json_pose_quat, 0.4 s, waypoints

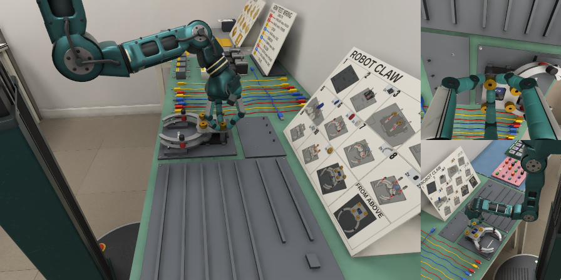R 369 -86 68, -1 1 -100, -61 79 1, 25, tips 0 -21 151, 17 10 151, -19 11 151. Base. Camera 17 -581 446, 43 69 -58, 84 -54 -2
{"arm": {"position": [0.369, -0.086, 0.068], "rotation": [0.004, 0.323, -0.946, -0.005], "gripper": 0.025, "thumb": [0.000, -0.021, 0.151], "index": [0.017, 0.010, 0.151], "middle": [-0.019, 0.011, 0.151]}, "base": [0.000, 0.000, 0.000]}

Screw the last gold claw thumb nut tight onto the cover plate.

{"arm": {"position": [0.370, -0.086, 0.068], "rotation": [0.001, 0.559, -0.829, -0.001], "gripper": 0.005, "thumb": [0.000, -0.010, 0.147], "index": [0.003, 0.002, 0.144], "middle": [-0.004, 0.002, 0.145]}}
